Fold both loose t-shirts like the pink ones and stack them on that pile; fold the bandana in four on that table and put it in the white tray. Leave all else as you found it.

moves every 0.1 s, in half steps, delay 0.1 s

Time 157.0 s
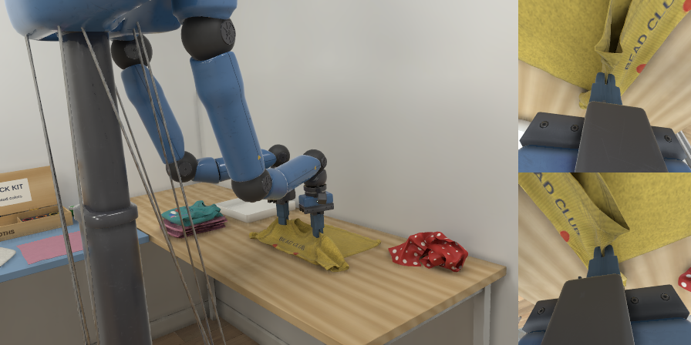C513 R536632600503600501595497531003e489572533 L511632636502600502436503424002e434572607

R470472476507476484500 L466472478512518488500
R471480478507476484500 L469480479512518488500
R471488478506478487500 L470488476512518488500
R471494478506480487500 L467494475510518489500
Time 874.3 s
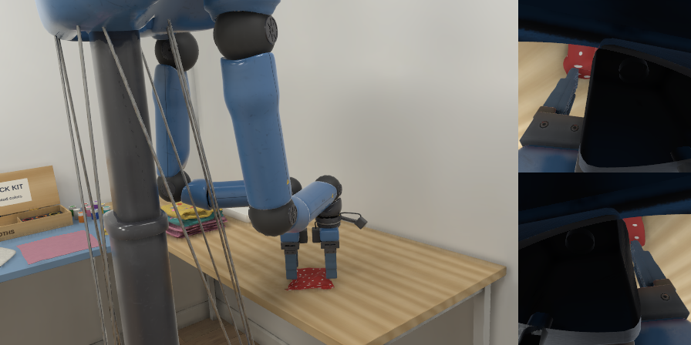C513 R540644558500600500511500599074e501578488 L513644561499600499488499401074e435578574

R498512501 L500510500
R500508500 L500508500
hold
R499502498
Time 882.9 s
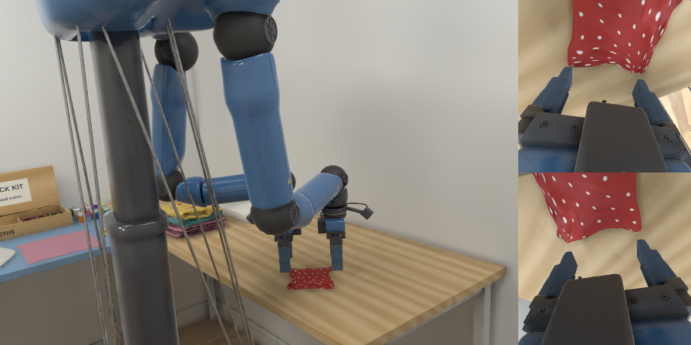C513 R543637557500600500511500599091e503578489 L509638561499600500489500401091e431578575

hold
hold
hold
L502504499
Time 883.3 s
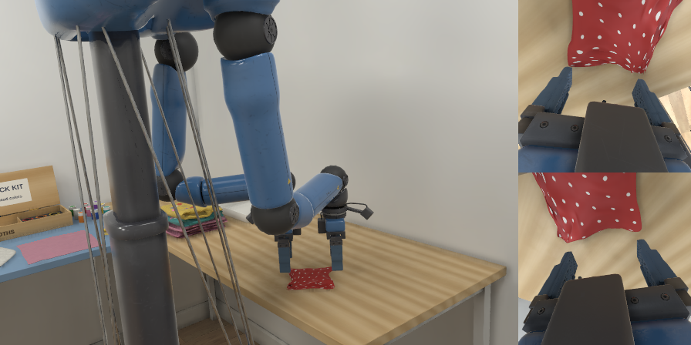C513 R543638557500600500511500599091e503578489 L509638561499600500489500401091e431578575

hold
R500500500
L500500500
hold
R498502504500500500490 L500500504500500500490
R496502509 L502502508
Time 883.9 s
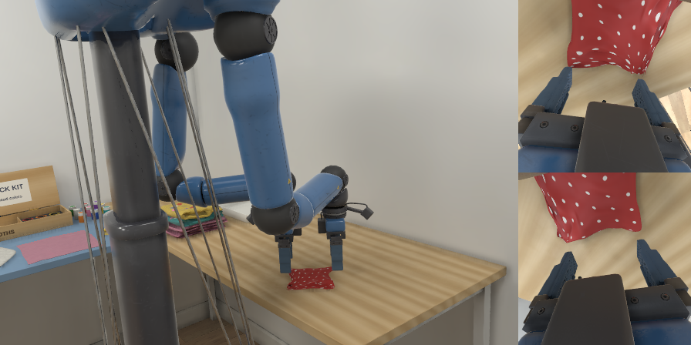C513 R543637557500600500511500599091e503578489 L509638561499600500489500401091e431578574

R493502516500500500470 L505502513499500498470
R489506521 L507504519
R488508523501500502460 L505506520501500497460
R490510522499500503468 L507508519501500497473
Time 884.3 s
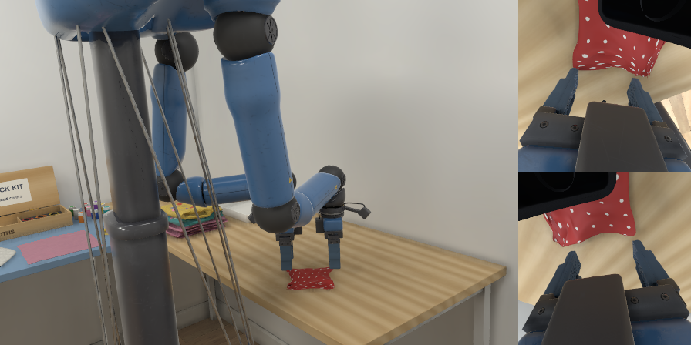C513 R542638561500600500511500599072e503577491 L510639564500600499489499401067e431578574

R491512519499500503470 L506510518501500497475
R491514517 L506512515
R495514515500500500495 L505514513500500500497
R495514512 L504514511
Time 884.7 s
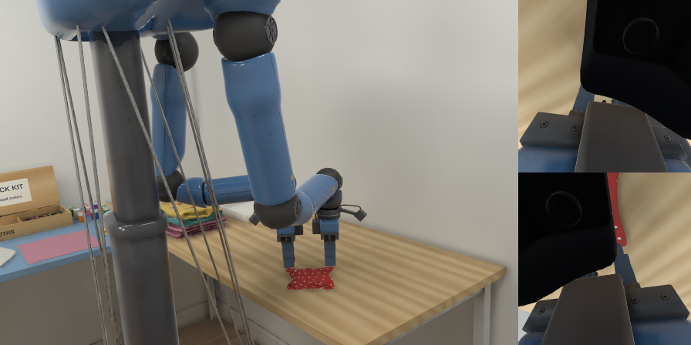C513 R540641565498600500511501599028e504577494 L512641568502600500489500401028e431578573

R496514509 L502514508
R497512506 L501510506
R498508504 L499506503
L500502500
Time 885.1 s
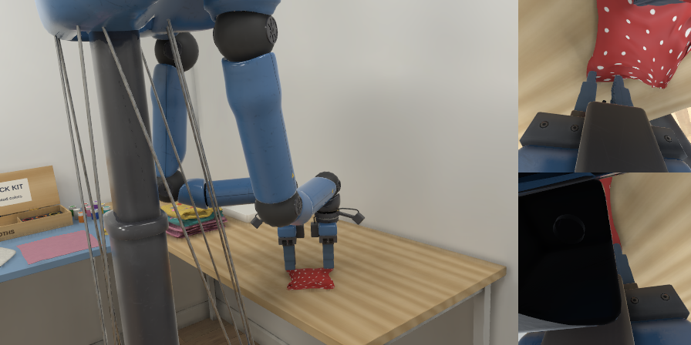C513 R539644567498600499511501599024e505576496 L512644570501600499489499401025e432578572

L500500500500500500497
hold
hold
hold
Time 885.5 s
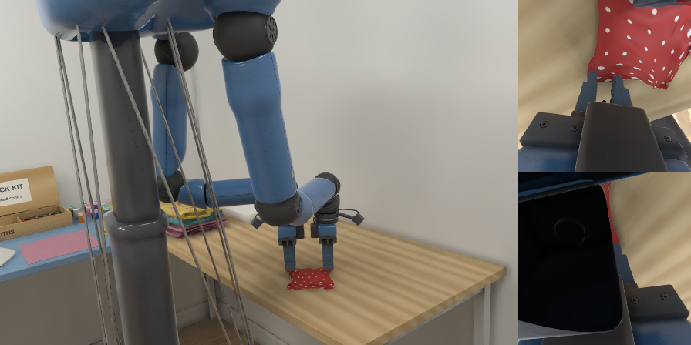C513 R539644568498600500511501599024e505576496 L512644570501600499489499401022e432578572

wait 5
R499502498
R499504498 L499502498
R499506498 L501506497502500499500
R499508498502500499500 L501508497
R501508497 L499508498
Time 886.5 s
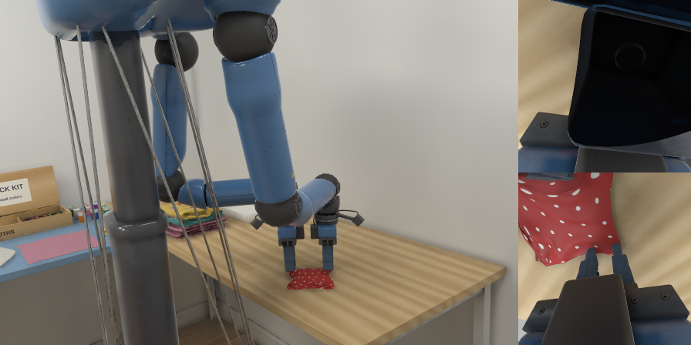C513 R539645567498600500511501599024e505576496 L512645570502600500489500401022e432578572

R501506497 L500506500
L500506500
R500502500
hold
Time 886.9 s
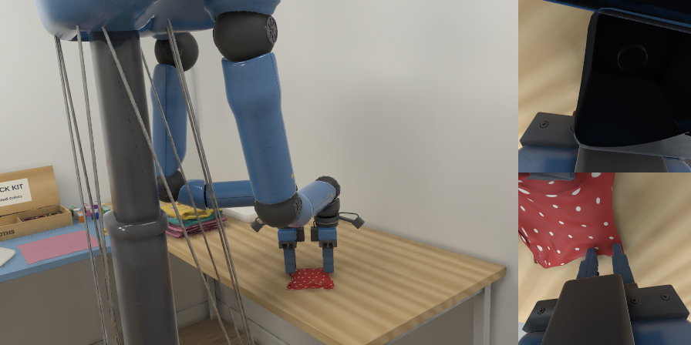C513 R539646567499600500511500599024e505576496 L512646570502600500489500401022e432578572

hold
hold
R498502501 L499504498
R498508501 L499508498
R500508500 L500510500
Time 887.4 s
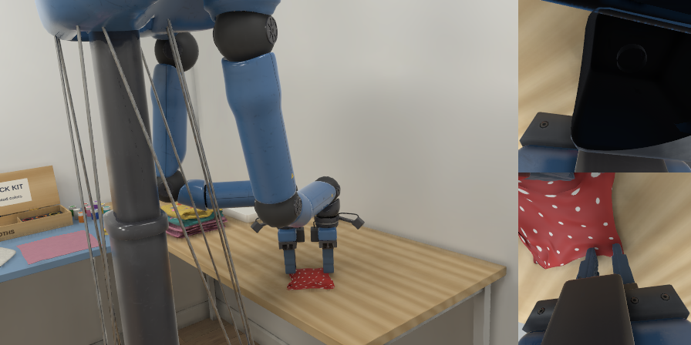C513 R539647567499600500511500599024e505576496 L512647570502600500489500401022e432578572

R499502498501500502497
R499502498501500502508 L500500500
L500502500
R500504500 L500504500
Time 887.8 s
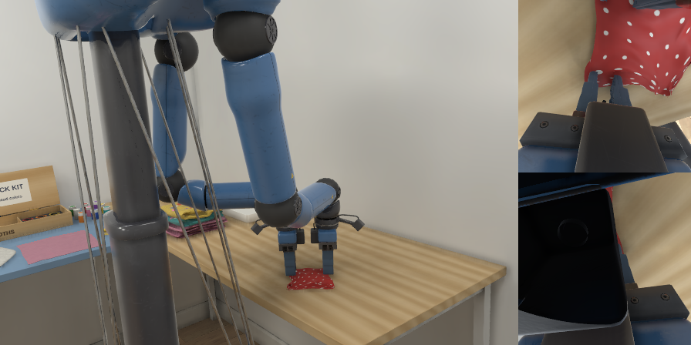C513 R539648567498600501511499599022e505576496 L512648570502600500489500401022e432578572

L500504500
hold
R500506500 L500506500
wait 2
R500506500500500500496 L500506500501500502497
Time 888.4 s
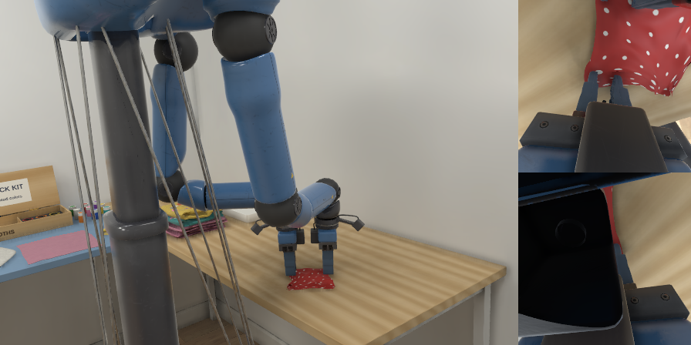C513 R539648567498600501511499599022e505576496 L512648570502600500489501401022e432578572

hold
R500504500 L500504500
hold
L500506500
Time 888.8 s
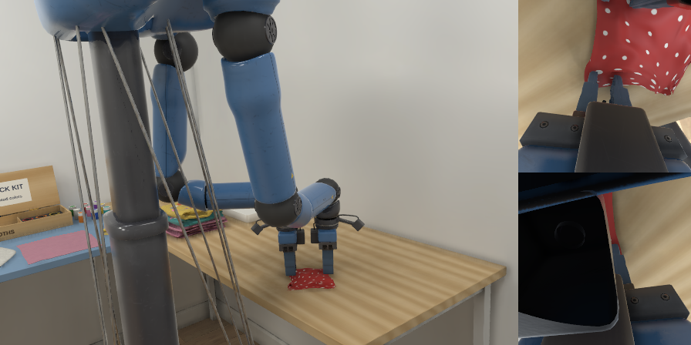C513 R539648567498600501511499599019e505576496 L513648569502600501489501401019e433578572

hold
R499506498500500500497 L500504500500500500496
hold
hold
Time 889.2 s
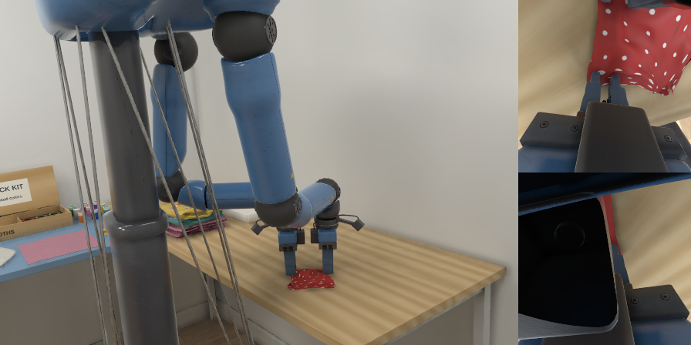C513 R539648567498600501511499599016e505576496 L513648569502600501489501401015e433578572

L498506501
R500506500500500500496 L500506500498500501496
hold
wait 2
R502504499500500500497 L498506501500500500497
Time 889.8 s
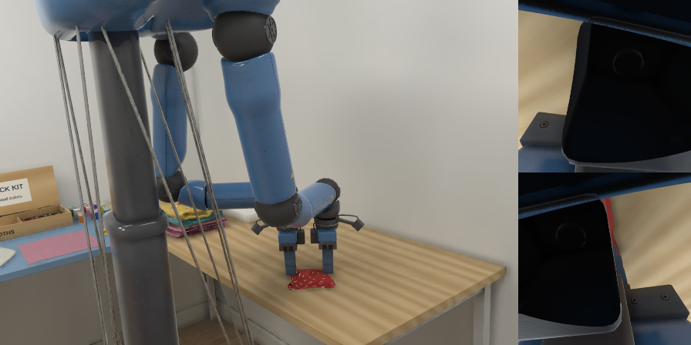C513 R539648567499600501511499599012e505576496 L513648569502600500489500401012e433578572

hold
R500506500
hold
R499506498500500500497 L500506500501500502497
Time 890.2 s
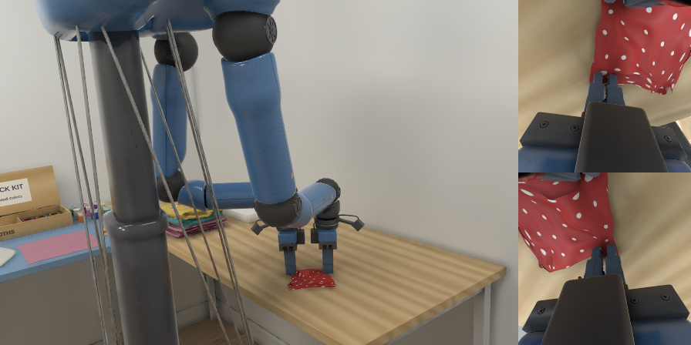C513 R539648567498600501511499599009e505576496 L513648569502600500489500401008e432578572

hold
R502506499500500500506 L498506501498500501507
hold
hold
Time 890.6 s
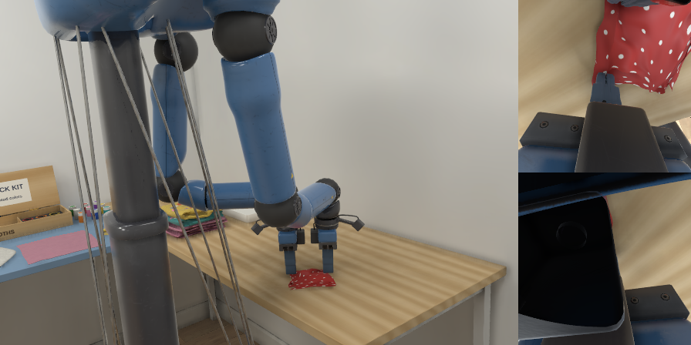C513 R539648567499600501511499599003e505576496 L513648569502600500489500401001e433578572

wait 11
L500508500
hold
L499506503
hold
hold
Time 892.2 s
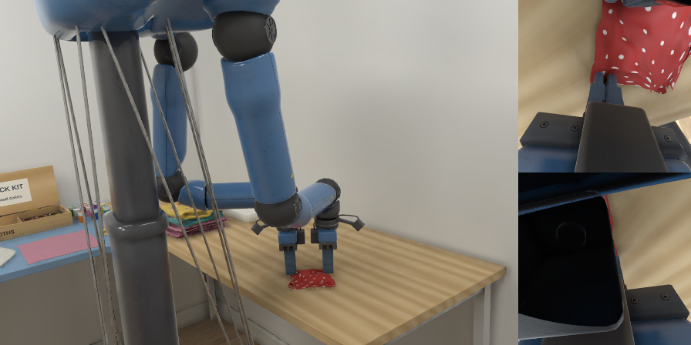C513 R539648567499600501511499599007e505576496 L513648569502600500489500401006e433578572

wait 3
L500508500
hold
hold
L498506501
hold
hold
R499506498
L500508500
hold
hold
L498506501
hold
hold
L500508500
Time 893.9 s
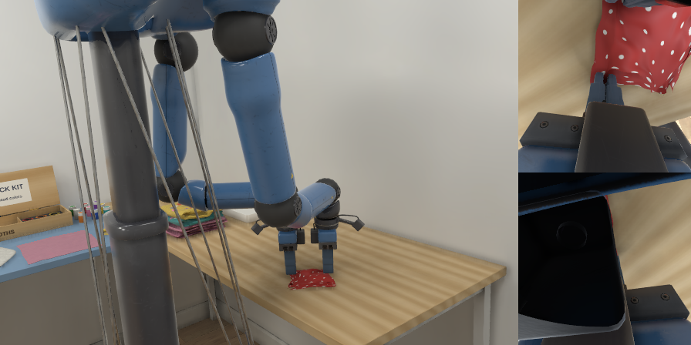C513 R539648567499600501511499599007e505576496 L513648569502600500489500401006e433578572

hold
hold
L498506501
hold
hold
L500508500
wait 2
L498506501
hold
R499508498
L500508500
R499506498498500501497 L500508500500500500497
hold
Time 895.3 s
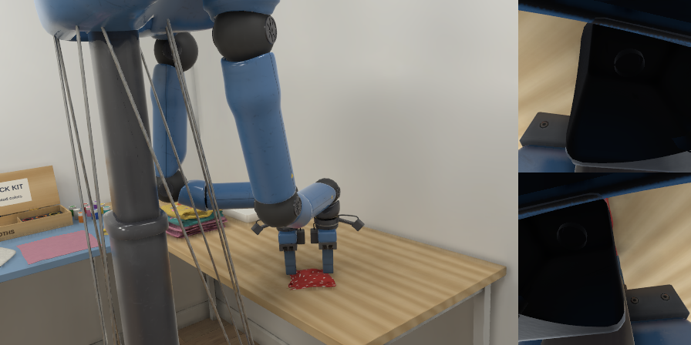C513 R539648567499600501511499599007e505576496 L513648569502600500489500401006e433578572

hold
R502506499500500500507 L498506501
hold
L500506500501500502507
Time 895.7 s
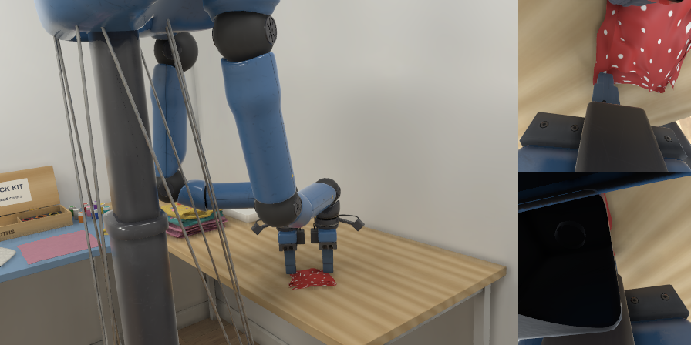C513 R539648567498600501511499599001e505576496 L513648569502600500489500401000e433578572

L498508501
hold
hold
hold
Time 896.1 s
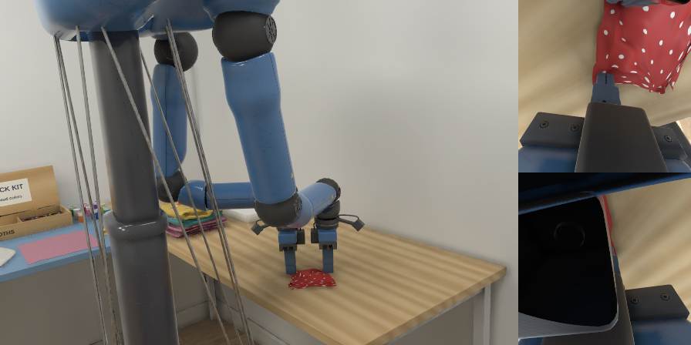C513 R539648567498600501511499599003e505576496 L513648569502600501489501401003e433578572

R499508498
hold
R499506498
hold
L498506501
hold
L498508501
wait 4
R499508498
hold
R501506497
hold
hold
L498506501
hold
R499508498 L498508501
hold
R499506498
hold
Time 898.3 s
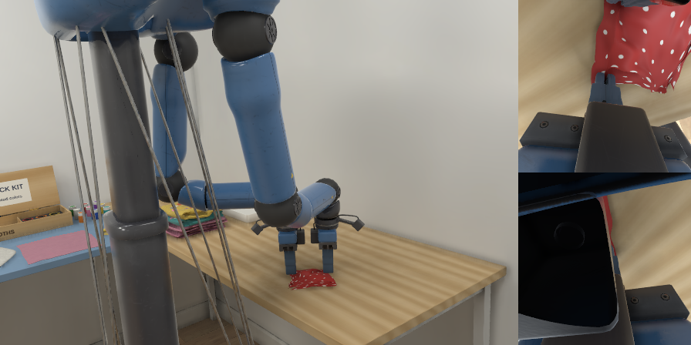C513 R539648567499600501511499599004e505576496 L513648569502600501489501401003e433578572

hold
hold
hold
R499508498
hold
hold
R499506498
hold
hold
L498506501
R499508498
L498508501
R499506498
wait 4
R499508498
R499508498500500500495 L498506501498500501495
hold
R499506498 L498508501
hold
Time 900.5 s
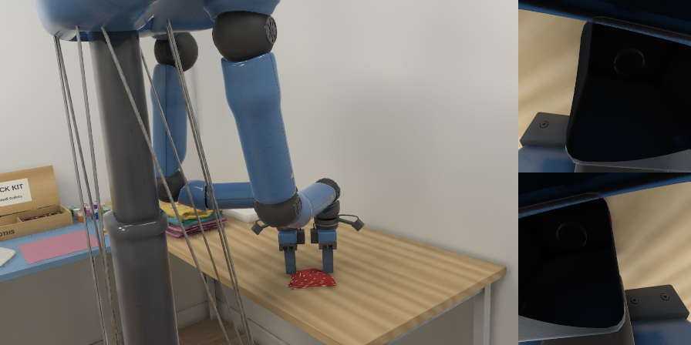C513 R539648567499600501511499599000e505576496 L513648569502600500489500401000e433578572

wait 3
R500508500
hold
hold
R501506497
hold
hold
R500506500498500501510 L498508501500500500510
R500506500498500501507 L499508503500500500507
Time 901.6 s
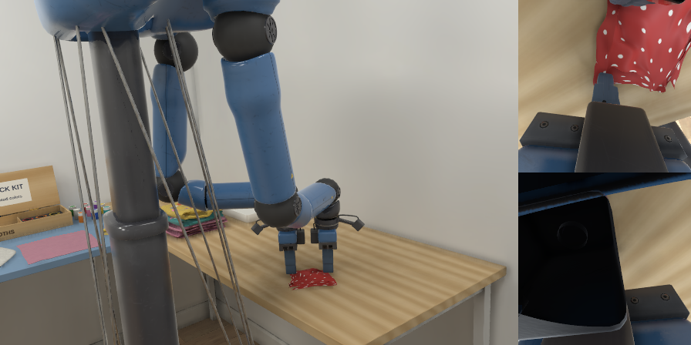C513 R539648567499600501511499599000e505576496 L513648569502600500489500401000e433578572

R501506502500500500510 L500508504501500502510
R500506504 L499508505
R501506506500500500511 L500508507500500500507
R501506506 L501508509
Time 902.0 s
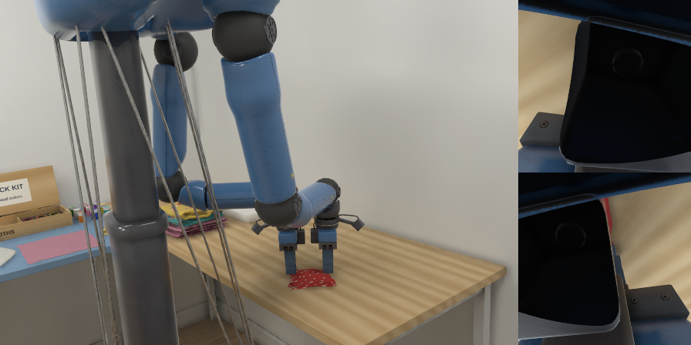C513 R539648568498600501511499599015e505576496 L513648570502600501489501401004e433578572

R501508506500500500506 L499508510500500500519
R501508509 L499508510
R501506506500500500503 L499508510499500503504
R501508506
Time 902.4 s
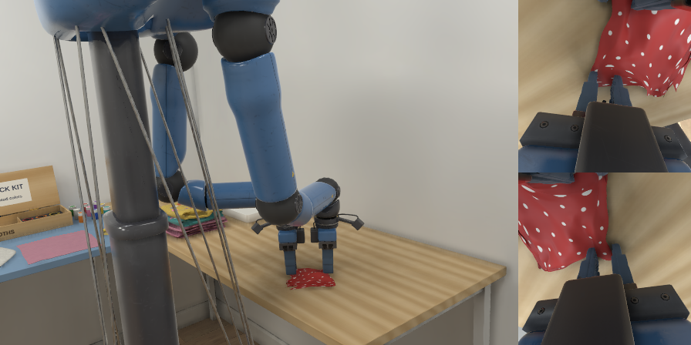C513 R539648569498600501511499599026e506576498 L513648572502600500489500401025e433578572

R501508506 L500508507
hold
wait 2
R501502502 L499504503
R501498502 L499500503
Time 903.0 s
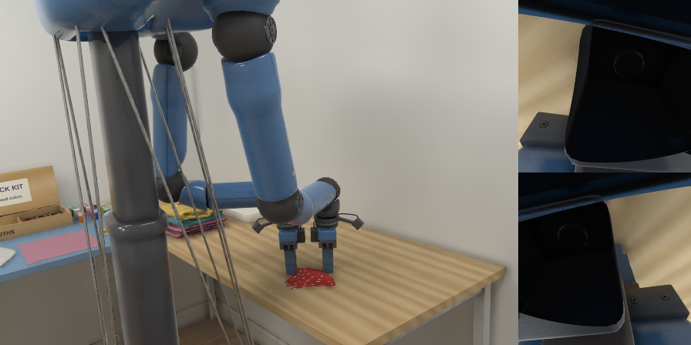C513 R539648570498600501511500599026e506575499 L513648572502600500489500401025e433578572

R501492502 L499494503
R500488500500500500505 L498488501500500500505
R499488494499500498500 L498486497
R500488488499502498510 L498488492501500502510
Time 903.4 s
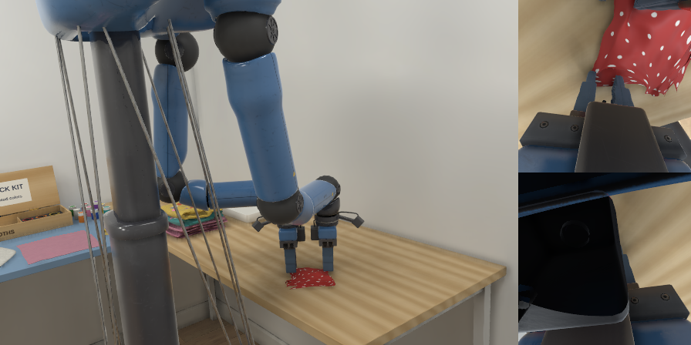C513 R539646570498600501511499599026e506576498 L513647573501600500489500401026e433578572

R501490486 L500490488
R500494484499500498513 L502494487500500500503
R499500482 L500500488
R499504482500500500503 L498502489500498500503
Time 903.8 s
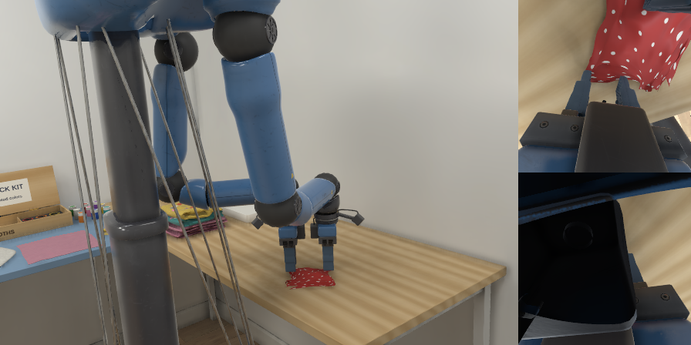C513 R539644567500600500512500599039e504576496 L513645571501600500489500401039e433578572

R501504486 L499504491
R500506488 L500506493
R499508494 L500508496
R499510498 L499510498
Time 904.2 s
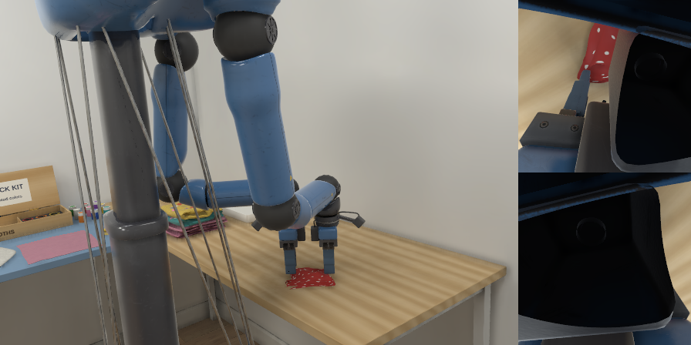C513 R539645564500600500512500599042e503577493 L513645569501600500490501401042e433578573

R500510500 L500510500
R500508500 L500508500
hold
hold
